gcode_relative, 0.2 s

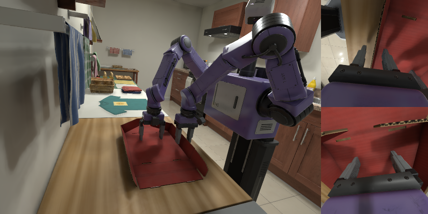R 466 -64 15, 0 0 -100, -100 1 0, 89. L 340 25 36, 0 -1 -100, 100 -1 0, 46. Base. Camera 690 623 393, -33 -90 -30, -94 31 11

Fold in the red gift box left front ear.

T1 G91 G1 X0.0 Y0.0 Z0.0 A0.0 B0.0 C0.0 S89.5
T2 G91 G1 X-1.8 Y12.1 Z19.4 A-1.3 B1.0 C0.1 S46.4
